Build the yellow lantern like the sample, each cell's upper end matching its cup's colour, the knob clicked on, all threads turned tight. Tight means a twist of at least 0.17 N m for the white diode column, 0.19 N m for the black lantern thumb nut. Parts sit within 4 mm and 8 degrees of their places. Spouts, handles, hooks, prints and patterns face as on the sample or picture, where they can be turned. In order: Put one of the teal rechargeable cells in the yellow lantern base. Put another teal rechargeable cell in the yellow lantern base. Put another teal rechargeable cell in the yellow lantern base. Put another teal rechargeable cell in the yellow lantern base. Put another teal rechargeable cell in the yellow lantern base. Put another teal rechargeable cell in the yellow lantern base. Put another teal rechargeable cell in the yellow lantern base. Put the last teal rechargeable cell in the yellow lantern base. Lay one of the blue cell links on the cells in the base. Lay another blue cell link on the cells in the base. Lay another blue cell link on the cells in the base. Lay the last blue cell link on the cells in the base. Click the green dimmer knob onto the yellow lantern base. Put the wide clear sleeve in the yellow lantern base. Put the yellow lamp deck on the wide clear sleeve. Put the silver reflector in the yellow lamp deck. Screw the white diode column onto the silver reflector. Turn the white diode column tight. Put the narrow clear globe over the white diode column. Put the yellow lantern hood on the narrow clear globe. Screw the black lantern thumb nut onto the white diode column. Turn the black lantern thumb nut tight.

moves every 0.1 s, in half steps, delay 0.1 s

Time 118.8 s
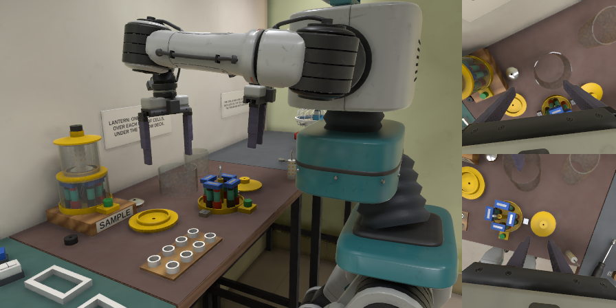C514 R523556499492600502542501591047e575475552 L461563489500600499571501571128e468490412

R522506603499512491500 L514530557
R519514588499510491500e559524514 L506524531
R515522570499508494500e541516507
R508518542500504496500
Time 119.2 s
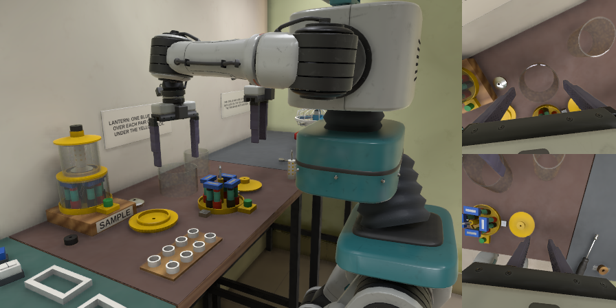C514 R528559520499600500550501587047e592481557 L464568500500600499571501571128e477495426

hold
hold
hold
hold
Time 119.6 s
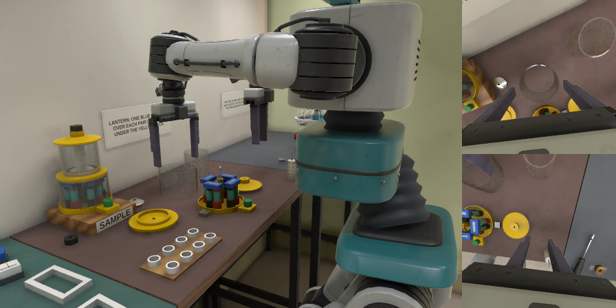C514 R529560523500600500551500586047e595483557 L464568500500600500571500571128e476495426

L498518501
L498534501
R500500500 L500540500
L501536502
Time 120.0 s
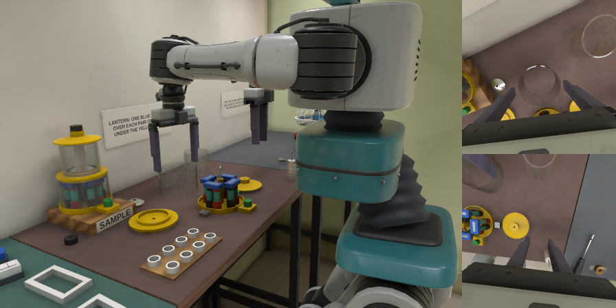C514 R528560523500600500551500586047e595482557 L464573500500600500571500571128e477497426

L501522502
L500510500
hold
hold
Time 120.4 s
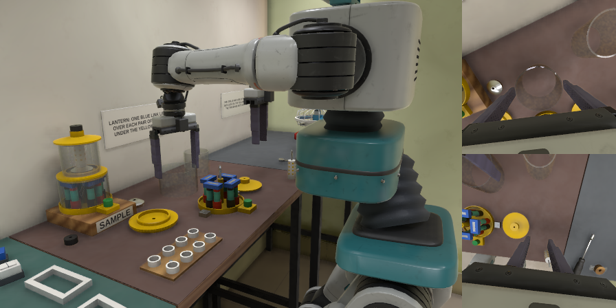C514 R529560523500600500550500586047e595482557 L464577500500600500571500571128e477500427

L500500500500500500484
hold
hold
hold
hold
